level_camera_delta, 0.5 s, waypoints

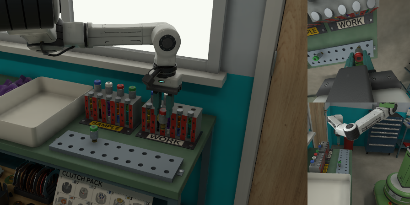R 39 471 911, 0 100 0, 93 0 -37, 27. Base. Camera 1434, 1 44 90, 100 -2 0

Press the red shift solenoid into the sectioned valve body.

R554447626500500500489 B500500500
